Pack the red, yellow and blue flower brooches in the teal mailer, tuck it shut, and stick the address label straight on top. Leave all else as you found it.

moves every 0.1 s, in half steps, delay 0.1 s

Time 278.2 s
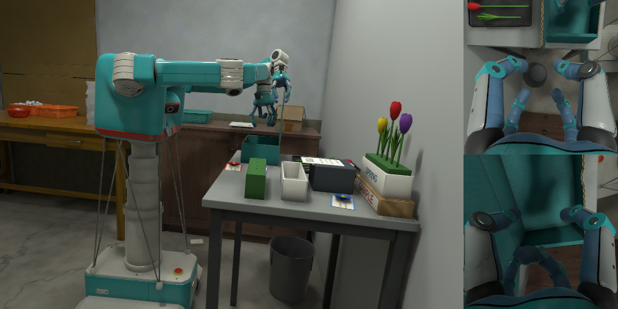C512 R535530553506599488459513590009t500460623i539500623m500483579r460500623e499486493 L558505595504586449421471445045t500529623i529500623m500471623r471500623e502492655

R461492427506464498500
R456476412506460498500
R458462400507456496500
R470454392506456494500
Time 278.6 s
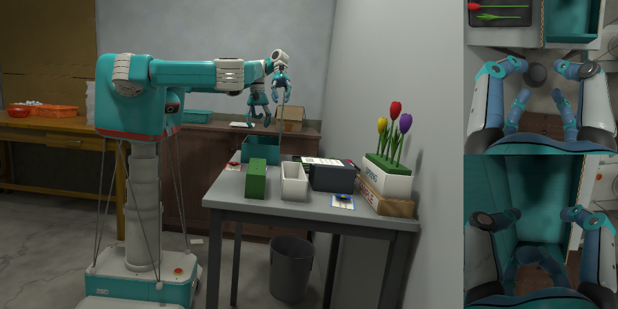C512 R528527536511599495436511576009t500460623i539500623m500483579r460500623e497486467 L558505595504586449421471445045t500529623i529500623m500471623r471500623e502492655

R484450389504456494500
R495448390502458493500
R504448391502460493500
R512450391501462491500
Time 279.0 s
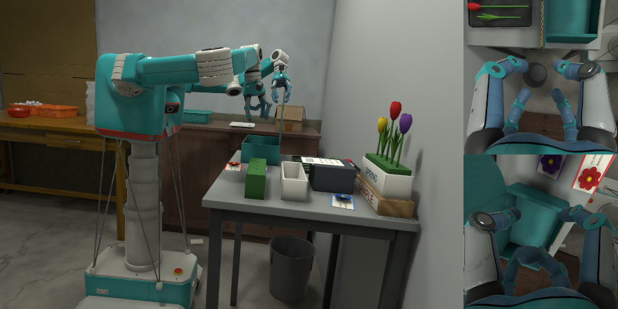C512 R525517512518598504416513552009t500460623i539500623m500483579r460500623e485483443 L558505595504586449421471445045t500529623i529500623m500471623r471500623e502492655

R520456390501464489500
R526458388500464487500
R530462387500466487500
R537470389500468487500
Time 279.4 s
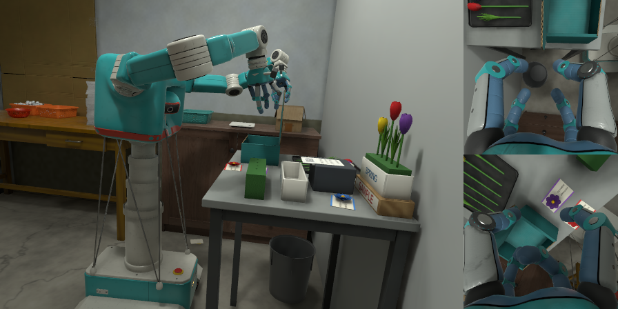C512 R530508487525596511406521527009t500460623i539500623m500483579r460500623e471481428 L558505595504586449421471445045t500529623i529500623m500471623r471500623e502492655

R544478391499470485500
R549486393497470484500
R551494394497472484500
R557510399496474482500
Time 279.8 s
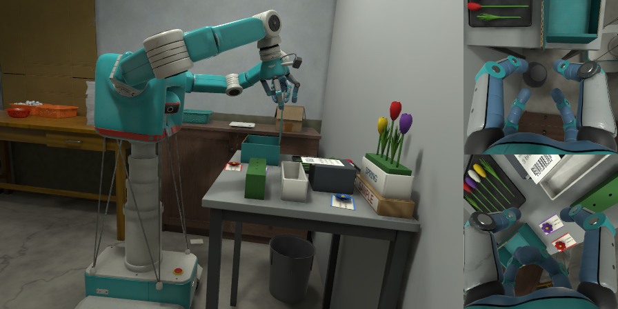C512 R541504464532593517405531506009t500460623i539500623m500483579r460500623e464482423 L558505595504586449421471445045t500529623i529500623m500471623r471500623e502492655

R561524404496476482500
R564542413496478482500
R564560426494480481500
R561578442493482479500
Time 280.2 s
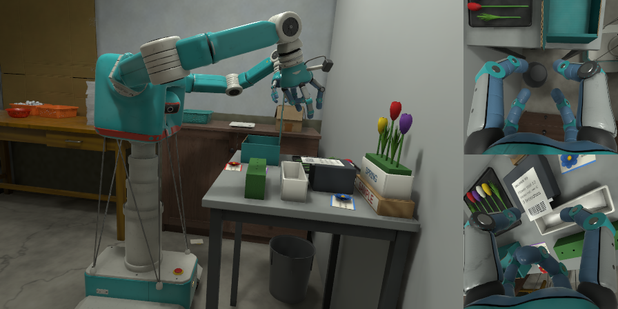C512 R555511444541589522411544489009t500460623i539500623m500483579r460500623e465488423 L558505595504586450421471445045t500529623i529500623m500471623r471500623e502492655

R556588454493482479500
R550596466494484481500
R544598475494488481500
R536588475494490483500
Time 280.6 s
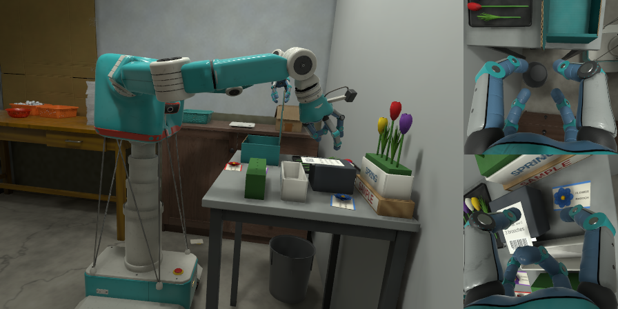C512 R568531434551583524420555477009t500460623i539500623m500483579r460500623e469499426 L558505595504586450421471445045t500529623i529500623m500471623r471500623e502492655

R527572474495492485500
R518552479496496489500
R512532485497498492500
R506514492499498496500
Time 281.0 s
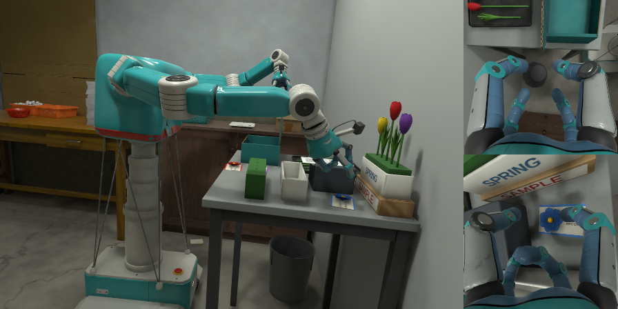C512 R574546429558578524427562472009t500460623i539500623m500483579r460500623e472506430 L558505595504586450421471445045t500529623i529500623m500471623r471500623e502492655

hold
hold
hold
hold
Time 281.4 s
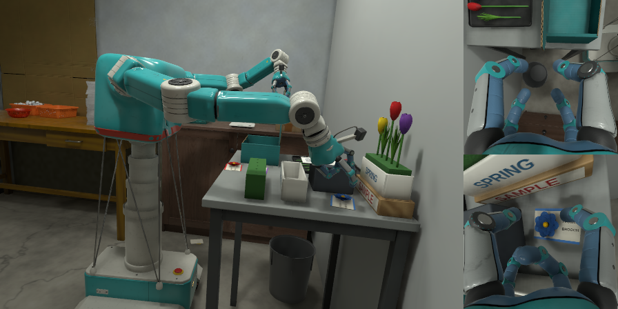C512 R574547428558578524428563471009t500460623i539500623m500483579r460500623e472506430 L558505595504586450421471445045t500529623i529500623m500471623r471500623e502492655

hold
hold
hold
R498494501
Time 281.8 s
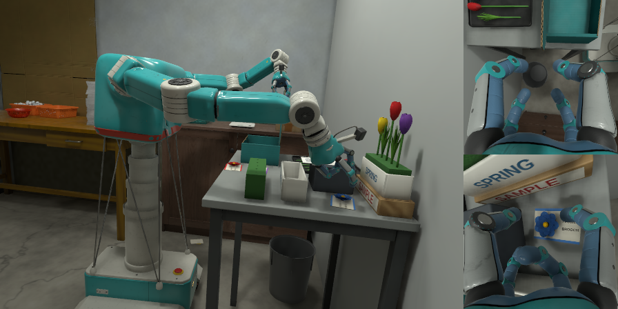C512 R574547428558578524428563471009t500460623i539500623m500483579r460500623e472506430 L558505595504586450421471445045t500529623i529500623m500471623r471500623e502492655

hold
hold
hold
R504512505
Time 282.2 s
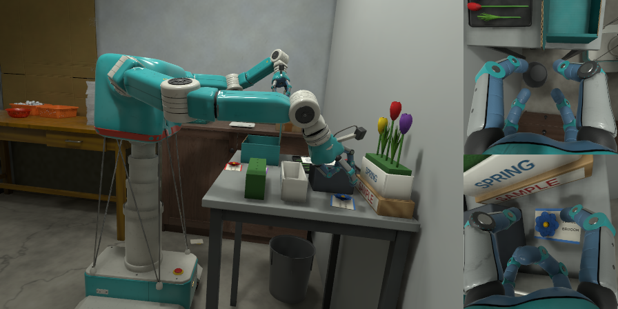C512 R574547428558578524428563471009t500460623i539500623m500483579r460500623e472506430 L558505595504586450421471445045t500529623i529500623m500471623r471500623e502492655

R509526509
R511530509
R508524506
R506522504
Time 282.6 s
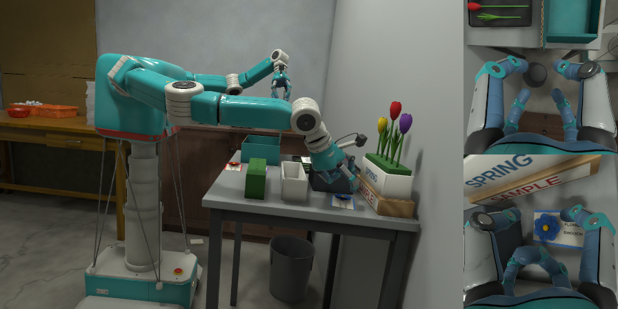C512 R577552430558578524428563471009t500460623i539500623m500483579r460500623e475509434 L558505595504586450421471445045t500529623i529500623m500471623r471500623e502492655

R506522504
R506520504
R506518504
R503510501
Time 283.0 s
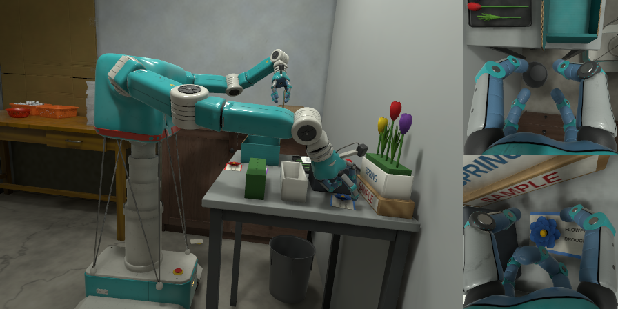C512 R578558431558578524428563471009t500460623i539500623m500483579r460500623e478511437 L558505595504586450421471445045t500529623i529500623m500471623r471500623e502492655

hold
hold
R497498499
R497502499
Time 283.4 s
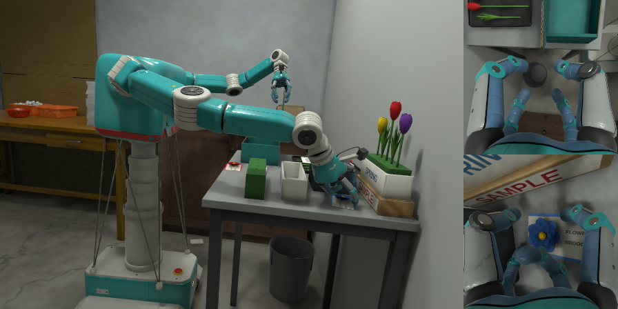C512 R579559431558578524428563471009t500460623i539500623m500483579r460500623e478511438 L558505595504586450421471445045t500529623i529500623m500471623r471500623e502492655

hold
hold
hold
Ri493500501r507500501
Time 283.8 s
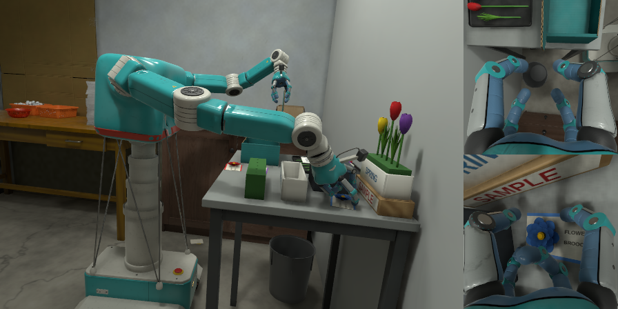C512 R579559431558578524428563471009t500460623i539500623m500483579r460500623e478511438 L558505595504586450421471445045t500529623i529500623m500471623r471500623e502492655

Ri494500502r506500502
Ri494500502r506500502
Ri494500502r508500501
Ri494500502r509500500
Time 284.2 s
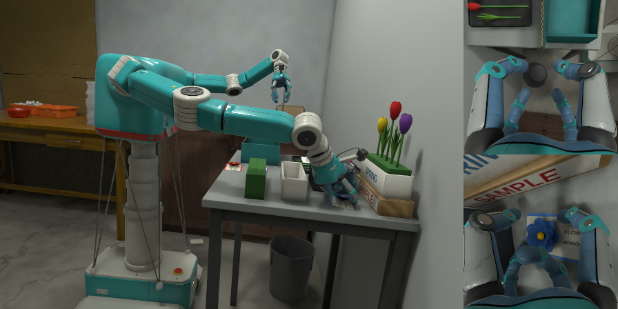C512 R579559430558578524428563471009t500460623i535500625m500483579r466500625e478511438 L558504595504586450421471445045t500529623i529500623m500471623r471500623e502492655

Ri494500501r510500499
Ri492500500r511500499
Rr511500498
Rr511500498
